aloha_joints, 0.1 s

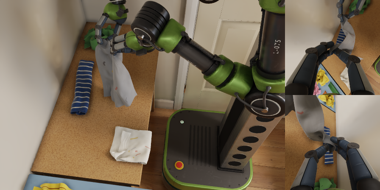R joints -3 2 99 35 -110 -21, 506 -36 976, 38 74 -55, 78 7 62, 0, tips 0 -4 146, 12 3 147, -12 3 148. L joints -14 -20 139 22 -103 29, 416 87 1066, 74 -23 -63, -67 -36 -65, 0, tips 0 4 145, 12 -4 148, -12 -3 147. Torso joints 744. Base. Camera 232 682 1697, 10 -56 -82, -99 -14 -3
[-0.252, -0.354, 2.429, 0.384, -1.800, 0.501, 0.00, 0.000, 0.004, 0.145, 0.012, -0.004, 0.148, -0.012, -0.003, 0.147, -0.061, 0.039, 1.735, 0.606, -1.916, -0.365, 0.00, 0.000, -0.004, 0.146, 0.012, 0.003, 0.147, -0.012, 0.003, 0.148, 0.744, 0.000, 0.000, 0.000]

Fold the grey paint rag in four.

[-0.344, -0.394, 2.460, 0.402, -1.738, 0.786, 0.00, 0.000, -0.018, 0.132, 0.012, 0.015, 0.137, -0.012, 0.014, 0.137, -0.105, 0.058, 1.801, 0.486, -1.942, -0.459, 0.00, 0.000, 0.017, 0.134, 0.012, -0.015, 0.138, -0.012, -0.016, 0.138, 0.744, 0.000, 0.000, 0.000]
